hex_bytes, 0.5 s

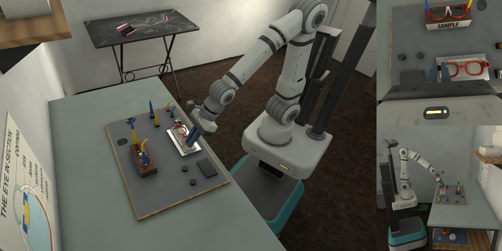R 7 667 652, -49 84 -23, -43 0 90, 9. Base. Camera 741, 0 67 74, 100 0 0

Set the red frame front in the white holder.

7E6863858800800800FF6800800800
